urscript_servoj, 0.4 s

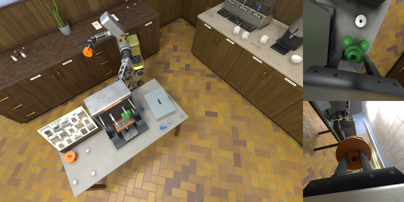R joints 21 59 -22 99 147 -50 -172, 477 -203 299, 36 93 0, 0 0 100, 37. L joints 72 63 -92 52 95 -71 8, 458 553 68, 0 0 -100, 34 -94 0, 64. Torso joints 404. Base. Camera 88 1455 1574, -10 -48 -87, -96 29 -6
servoj([0.3702, 1.0379, -0.3831, 1.7315, 2.5653, -0.8743, -2.9975]) # right
rq_move(169) # right
servoj([1.2611, 1.0969, -1.6107, 0.9020, 1.6613, -1.2412, 0.1381]) # left
rq_move(106) # left
set_torso([0.404])
set_base([0.000, 0.000, 0.0000])

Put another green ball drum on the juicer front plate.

servoj([0.3683, 1.0359, -0.3808, 1.7315, 2.5682, -0.8744, -3.0004]) # right
rq_move(255) # right
servoj([1.2603, 1.0955, -1.6103, 0.8993, 1.6620, -1.2408, 0.1366]) # left
rq_move(189) # left
set_base([0.000, 0.000, 0.0001])
